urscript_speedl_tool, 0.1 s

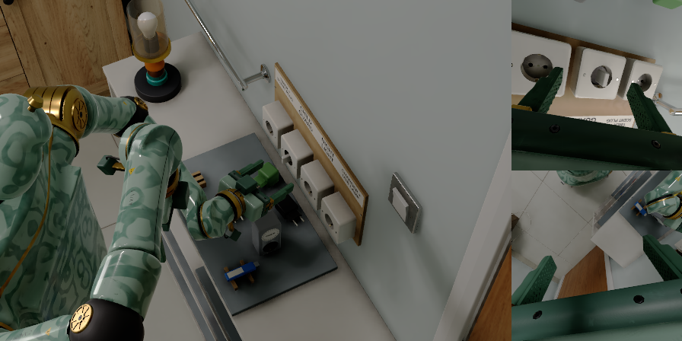R -174 1192 732, 0 100 0, 13 0 99, 110. L 7 1537 1064, 67 26 69, -72 0 70, 82. Base. Camera 2507, -2 82 58, 100 2 0

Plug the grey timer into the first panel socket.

speedl(in_tool([0.000, 0.000, 0.000, 0.00, 0.00, 0.00]), a=5) # right
rq_move(0) # right
speedl(in_tool([0.049, -0.069, -0.098, -0.99, 0.86, -0.46]), a=5) # left
rq_move(66) # left
set_base([0.000, 0.000, 0.00])
